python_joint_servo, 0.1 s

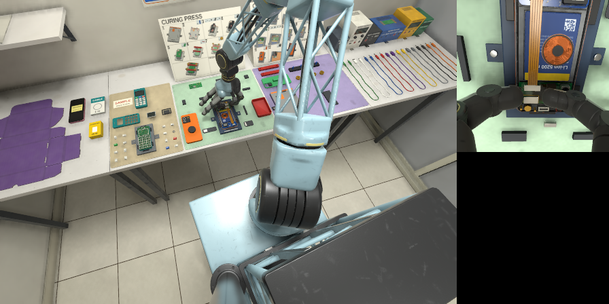R joints 31 41 27 117 -32 29 -65, 626 -83 34, 0 4 -100, 13 99 4, 21, tips 0 -23 158, 30 124 157, 0 21 161, -30 124 157. Torso joints 502. Base. Camera -2 178 832, 42 -18 -89, -39 -92 0
arm.servo_j([0.547, 0.714, 0.469, 2.046, -0.551, 0.511, -1.126])
arm.gripper.move(0.021)
arm.move_thumb(0.000, -0.023, 0.158)
arm.move_index(0.030, 0.124, 0.157)
arm.move_middle(0.000, 0.021, 0.161)
arm.move_ring(-0.030, 0.124, 0.157)
torso.move(0.502)
base.move(0.000, 0.000, 0.000)

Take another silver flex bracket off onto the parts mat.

arm.servo_j([0.539, 0.724, 0.460, 2.048, -0.560, 0.498, -1.122])
arm.move_index(0.030, 0.124, 0.158)
